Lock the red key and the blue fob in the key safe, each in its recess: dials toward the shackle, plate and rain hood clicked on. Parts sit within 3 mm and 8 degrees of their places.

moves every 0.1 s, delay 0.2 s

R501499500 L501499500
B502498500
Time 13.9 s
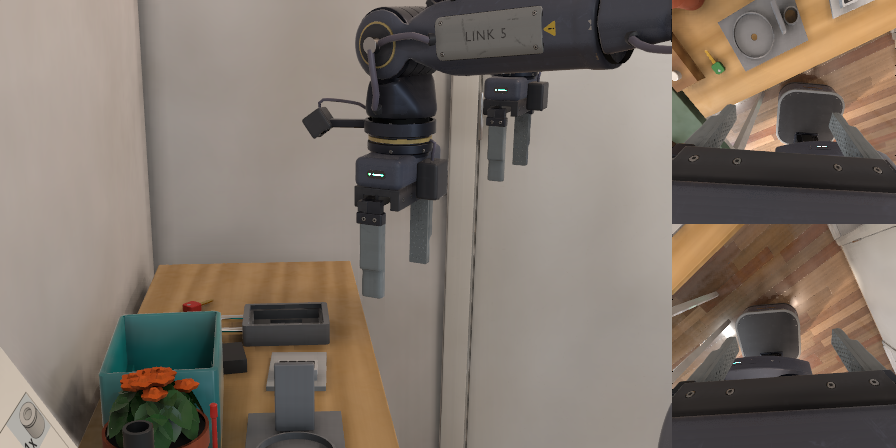C515 R559559539500600500546500589110e637502539 L514569457500600500545500589110e573502405

B509493500
B518485500
R500501502 B527477500
B535470500
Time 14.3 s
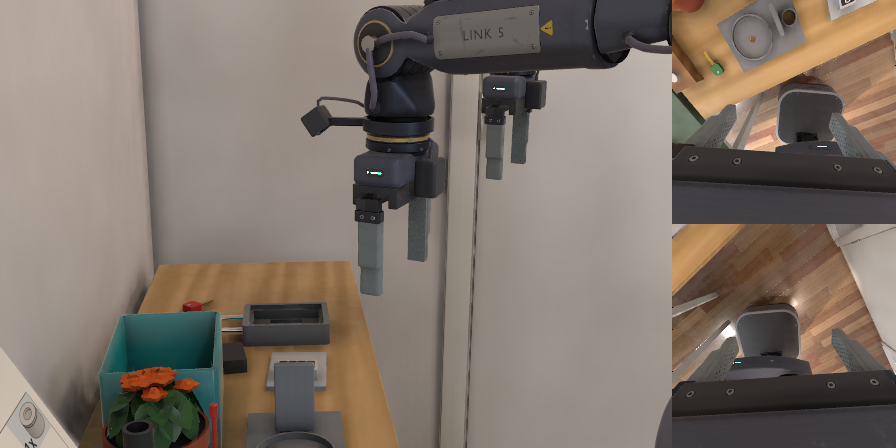C515 R558558541500600500546500589110e636502541 L513569459500600500545500589110e572502407

B542466500
B547461500
B551458500
B552456500
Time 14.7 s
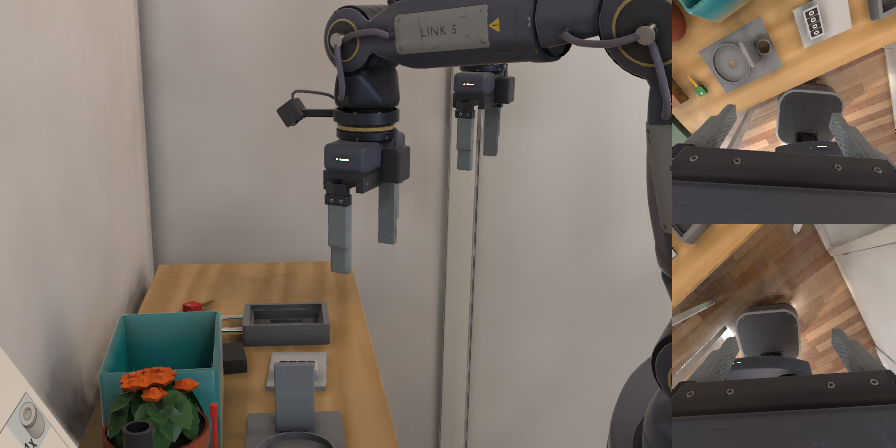C515 R550559560500600500546500589110e629502557 L506569478500600500546500589110e565502423

B552457500
B552457500
B549460500
B543464500
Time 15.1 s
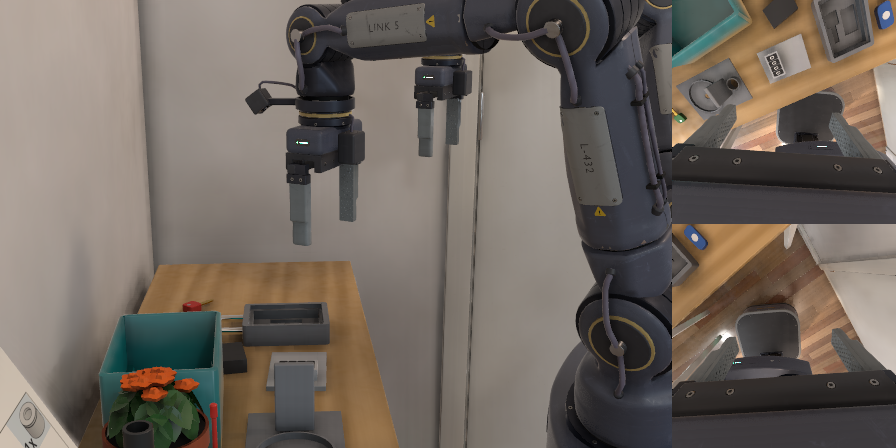C515 R539559585500600500546500589110e618502583 L495569504500600500545500589110e554502449

B536470500
B529476500
B520484500
B511491500
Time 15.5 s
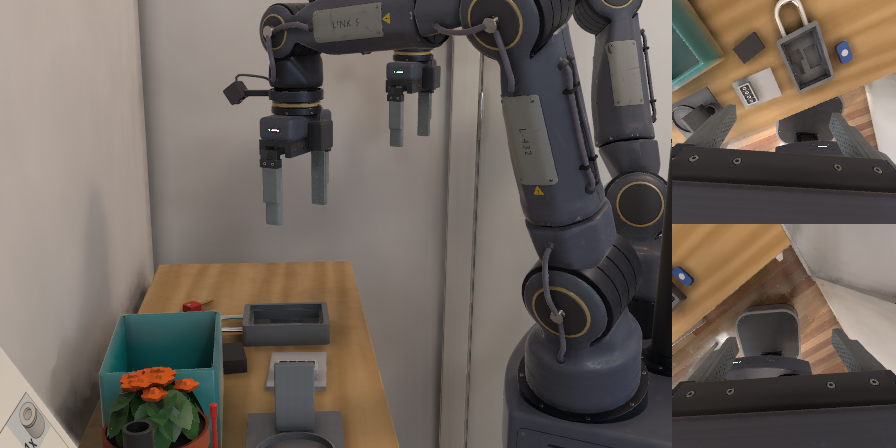C515 R530559606500600500546500589110e609502604 L486569524500600500545500589110e545502470

hold
hold
hold
hold
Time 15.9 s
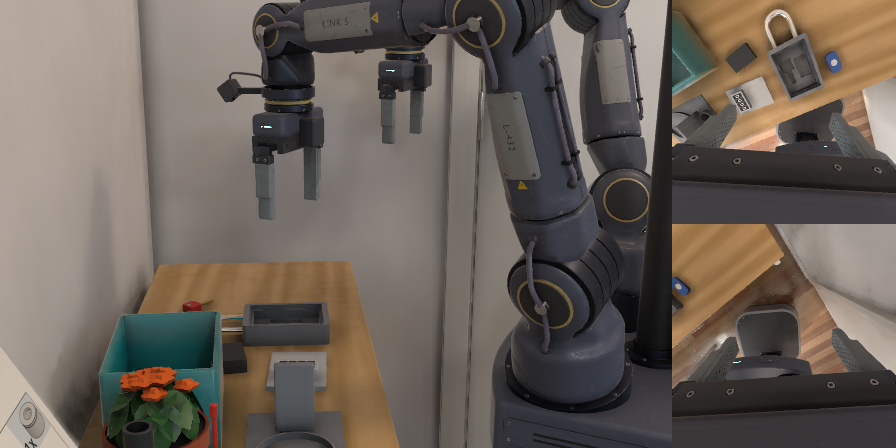C515 R528559611500600500546500589110e606502611 L484569529500600500545500589110e542502477

hold
hold
L500500500500500500460
L495504504500501500460
L489510509500501500460
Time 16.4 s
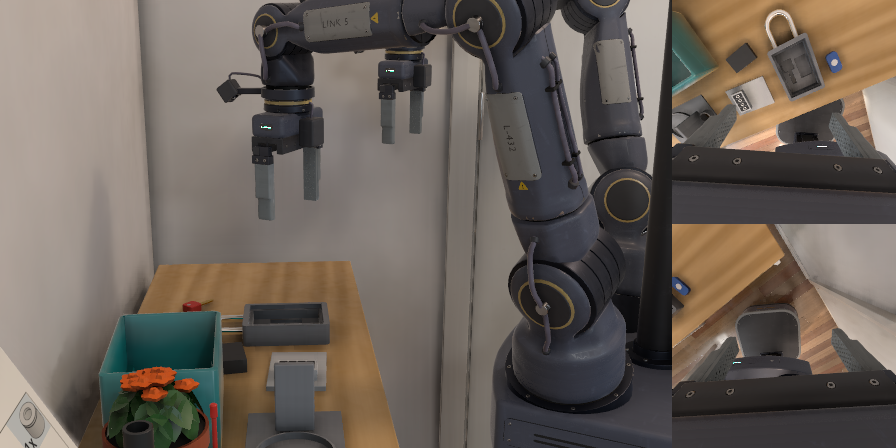C515 R528559611500600500546500589110e606502611 L484569529500600500545500589110e542502477

L480518516500502500500
L473524522500504500500
L468528526500505501460
L467529526500506501461
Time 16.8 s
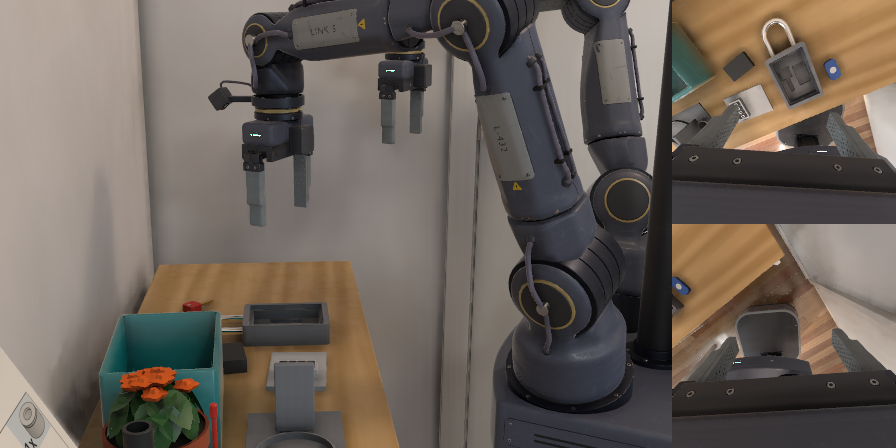C515 R528559611500600500546500589110e606502611 L479573532501600500547500588097e537503481

L466530527501507501500
L465531527501507500500
L465530528500507501500
L466529527500506501500
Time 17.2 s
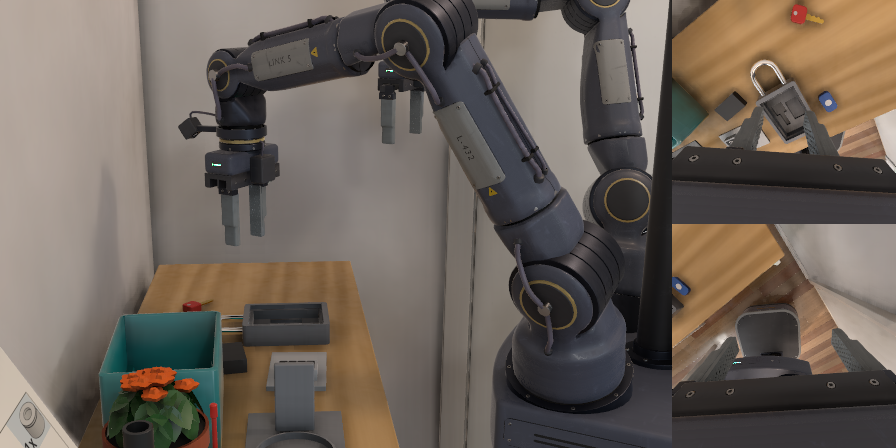C515 R528559611500600500546500589110e606502611 L467584542501600499553500585047e522509493

L467528526500505501500
L470526523501504501500
L477520519501503501500
L484513513
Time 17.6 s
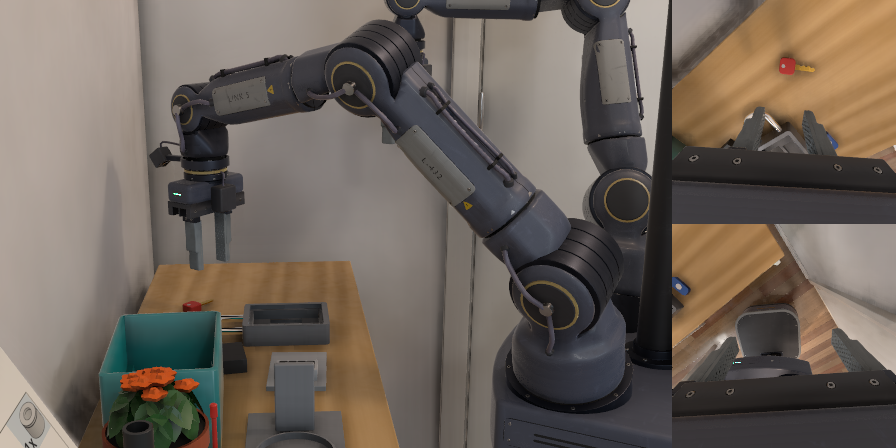C515 R528559611500600500546500589110e606502611 L451598555501600499561500579044e509522506

L492506506500501501500
hold
hold
hold
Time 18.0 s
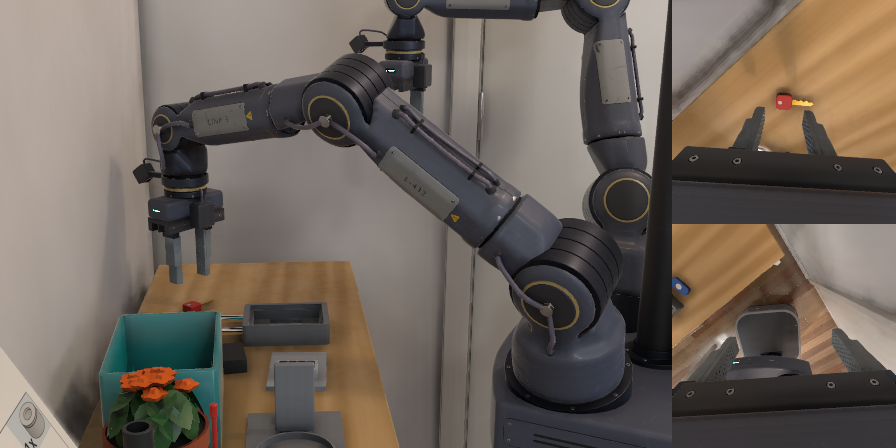C515 R528559611500600500546500589110e606502611 L443605561500600500564500577044e503531513

L501499500
hold
L501498500
L502498500
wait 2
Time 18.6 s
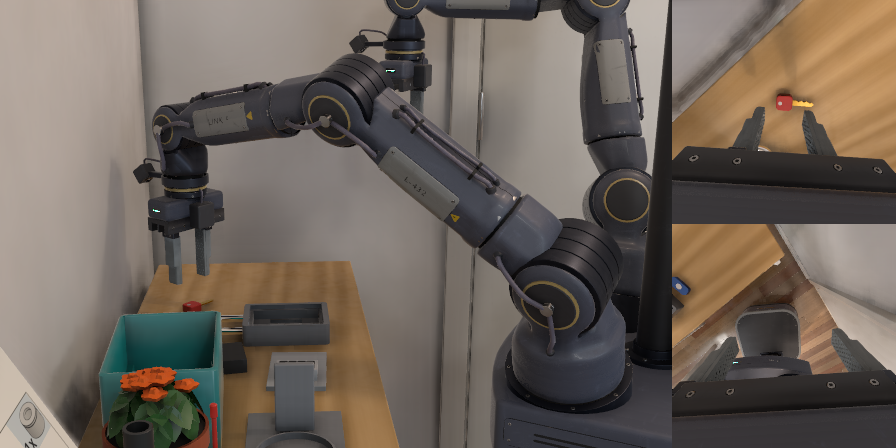C515 R528559611500600500546500589110e606502611 L443605561500600500564500577044e503530513

hold
L501508499
L501518499
L501523499
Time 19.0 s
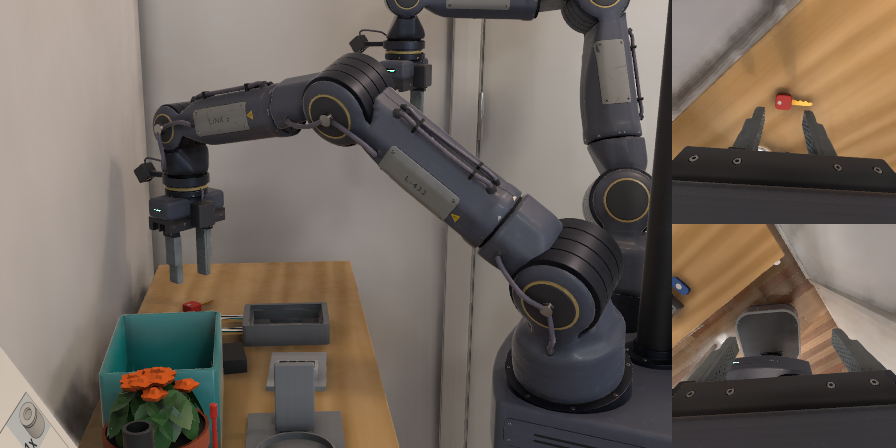C515 R528559611500600500546500589110e606502611 L443604561500600500564500577044e504530513

L501521499
L501515499500499500500
L501510499
L501505500
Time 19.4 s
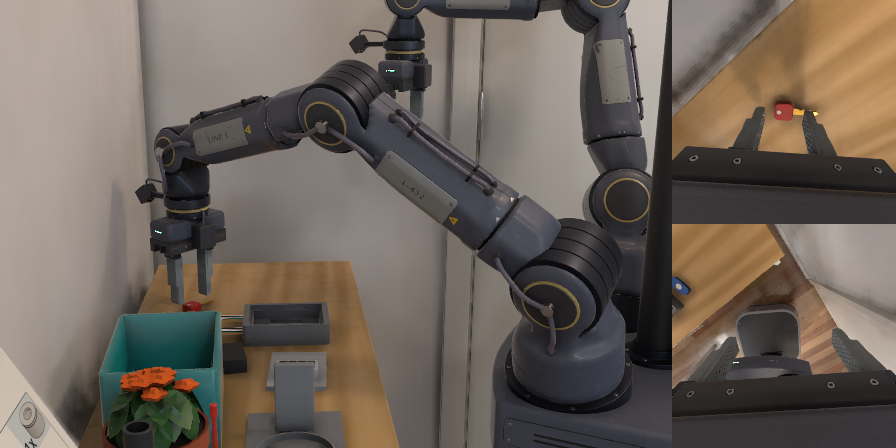C515 R528559611500600500546500589110e606502611 L443614561500600500564500577044e502532513

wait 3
L501499499500500500460
L501499499500500500460
L501499500500500500460
L501499500
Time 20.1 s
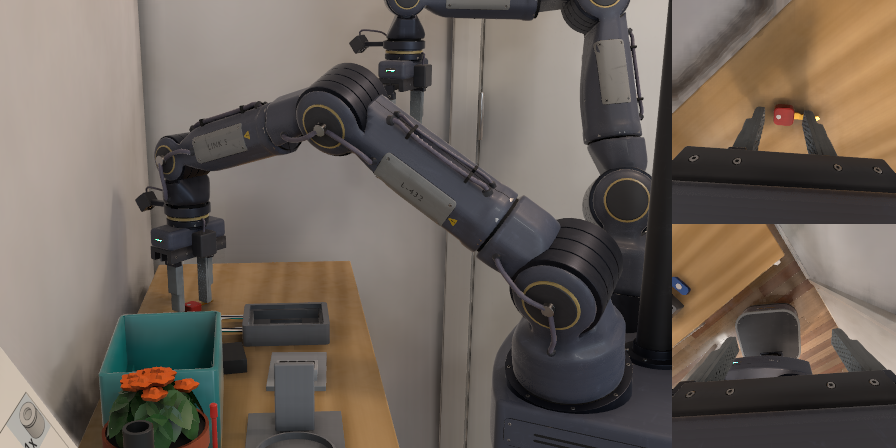C515 R528559611500600500546500589110e606502611 L443616561500600500563500577044e502533513

hold
L501499499500500500466
hold
hold
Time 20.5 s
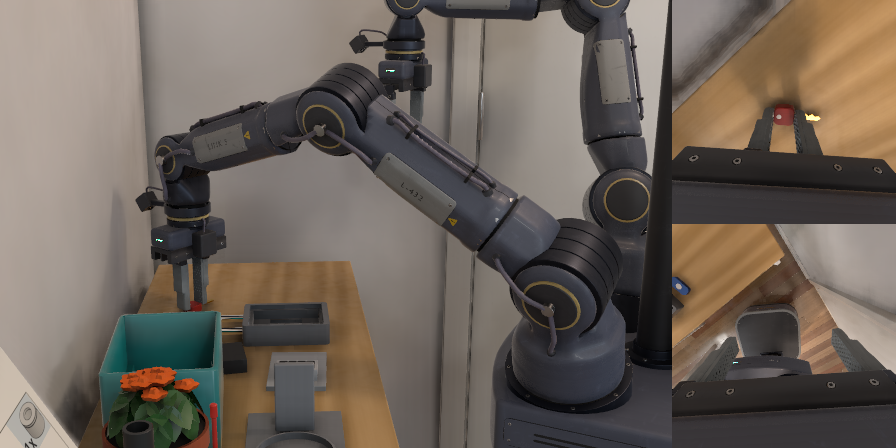C515 R528559611500600500546500589110e606502611 L444616561500600500563500577023e502533513

L501495500
L501487499501501500500
L508480494501505500500
L519476485500510500500
L528477478500516500500
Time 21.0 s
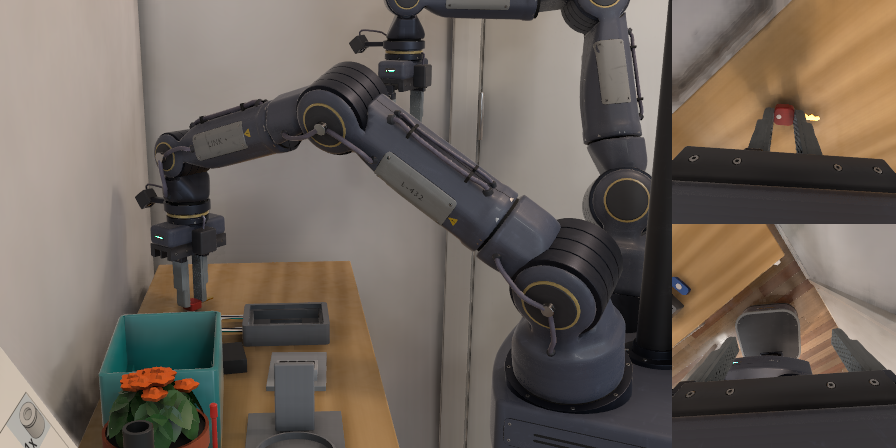C515 R528559611500600500546500589110e606502611 L444614561500600500564500577023e502532513

L532480475500521500500
L533484474499524500500
L532486475499525499500
L532487474500525499500
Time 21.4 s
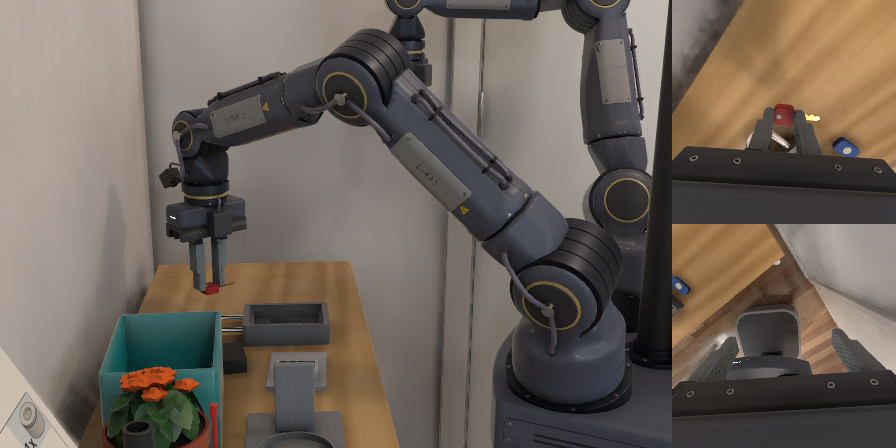C515 R528559611500600500546500589110e606502611 L453605553500600501578500562023e509521503

L532489474500525499500
L534494473500523500500
L533500474500520500500
L528507479500516500500
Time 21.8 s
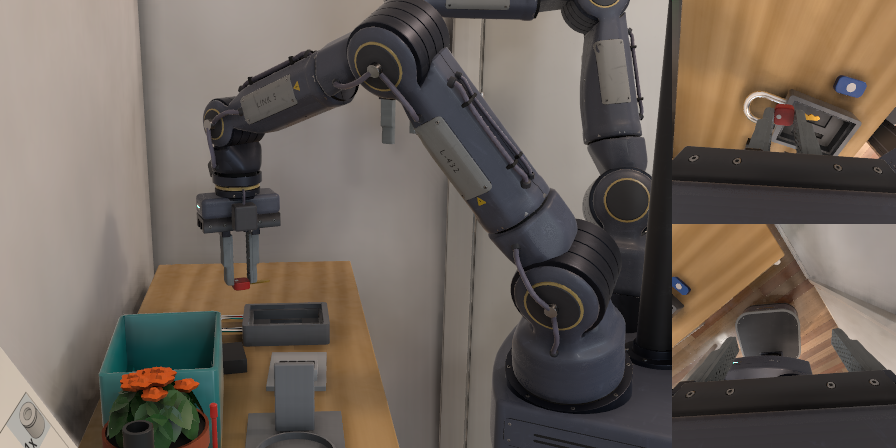C515 R528559611500600500546500589110e606502611 L466600542500600500595500530023e518512491

L517512487500511500500
L507511494499505499500
L502505498
L501501500500500500500
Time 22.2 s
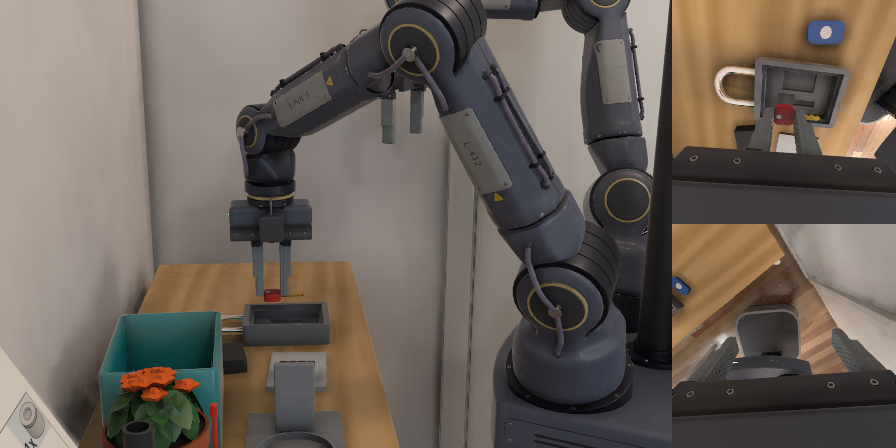C515 R528559610500600500546500589110e606502611 L477601534500600500600500509023e525508483

hold
hold
L501505500
L501512499
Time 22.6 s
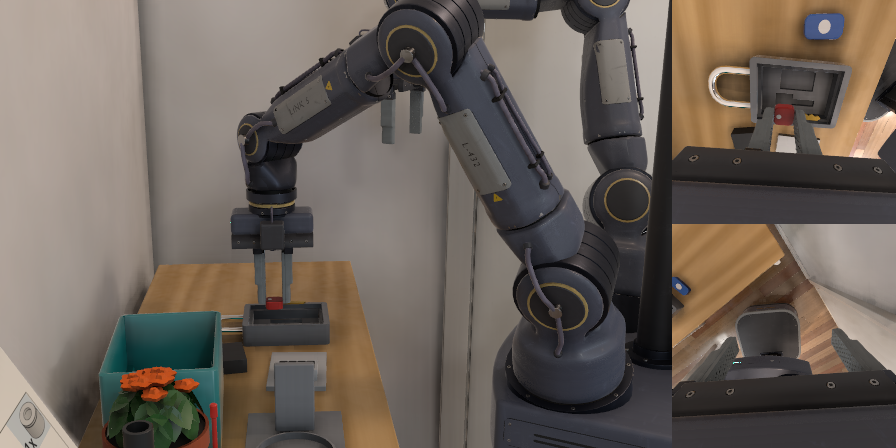C515 R528559611500600500546500589110e606502611 L477604534500600500600500506023e525509483

L501517499
L501517499
L501513500
L501509500
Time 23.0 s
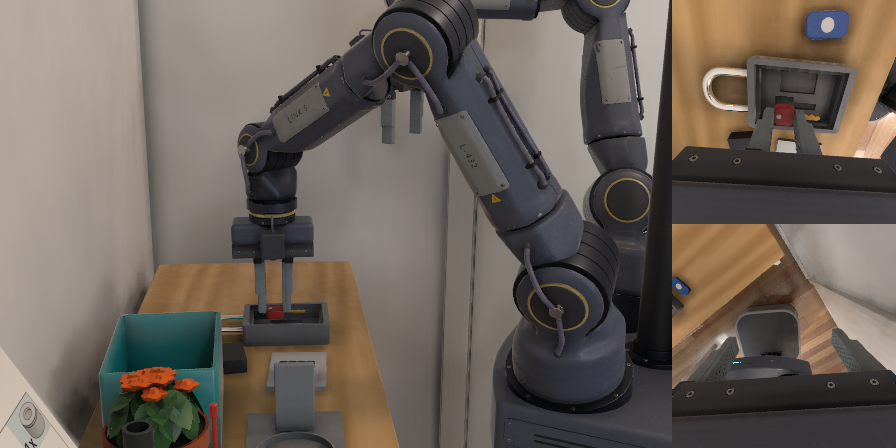C515 R528559611500600500546500589110e606502611 L477608534500600500600500506023e523510484

L501505500
L500503499
L500503499
L501503500
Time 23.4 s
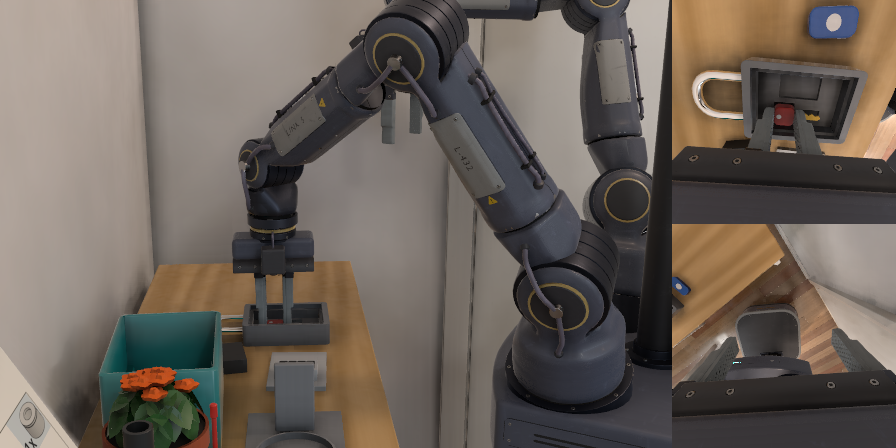C515 R528559611500600500546500589110e606502611 L477613534500600500600500506023e521511485

L501502500
L501503500
hold
hold
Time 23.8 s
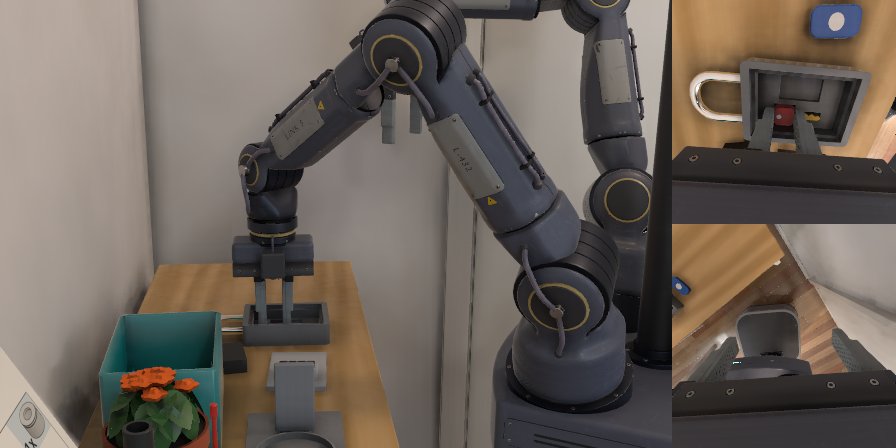C515 R528559611500600500546500589110e606502611 L477614534500600500600500506023e520511485

L501500500500500500510
hold
hold
hold
L501498499
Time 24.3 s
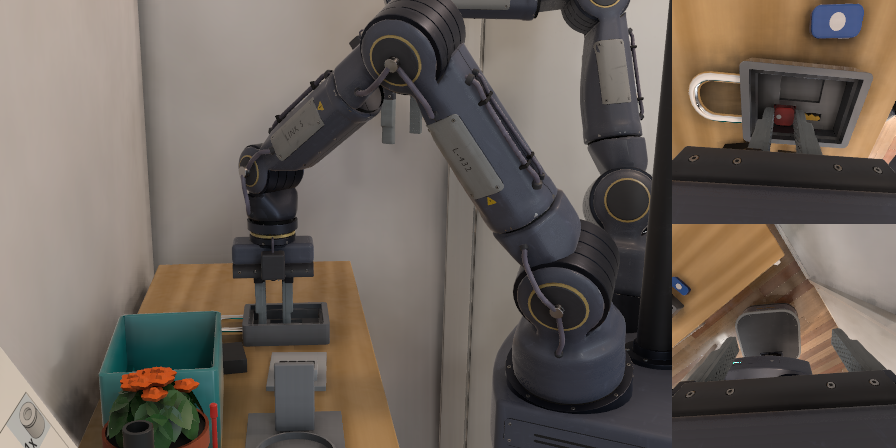C515 R528559611500600500546500589110e606502611 L477614534500600500600500506024e520511485

L501491499
L501483501500500500533
L503475509
L506471519500498500500
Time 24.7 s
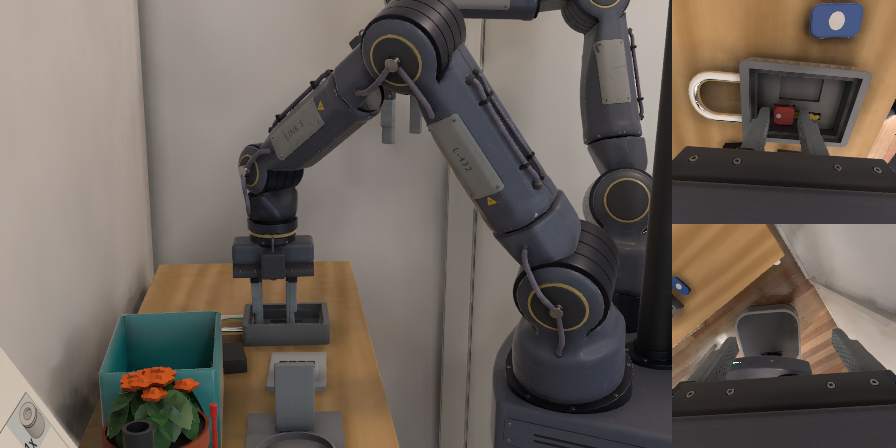C515 R528559611500600500546500589110e606502611 L477613533500600500600500506033e521511485

L510477532500496500500
L514486541500494500500
L515495544500494500500
L514499542500495500500
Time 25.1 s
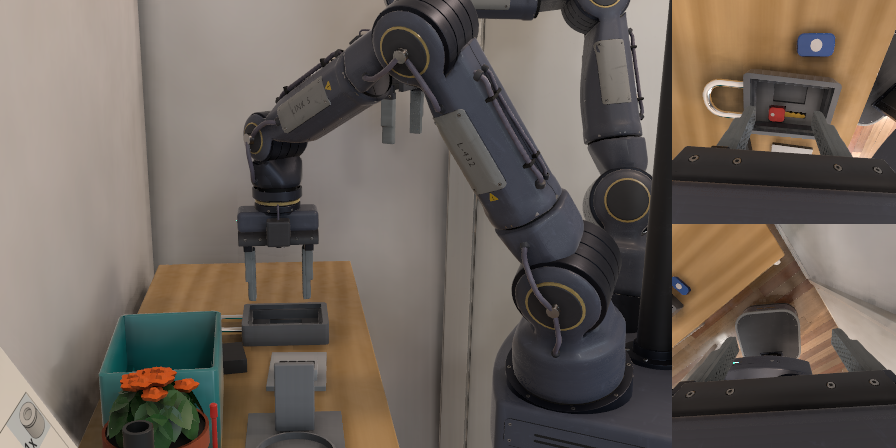C515 R528559610500600500546500589110e606502611 L479603541500600500600500509066e523509487

L510504529500496500500
L506507516
L503506507
hold
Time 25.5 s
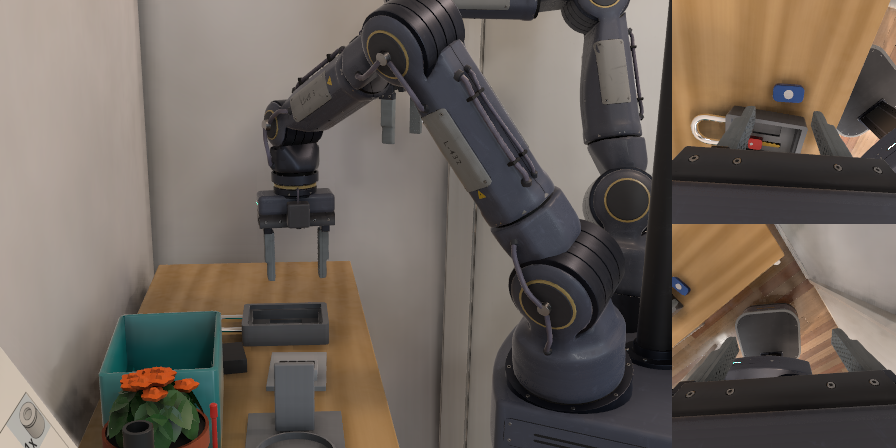C515 R528559611500600500546500589110e606502611 L485603557501600499599500516066e521511496

hold
hold
hold
L501509499
L501518499
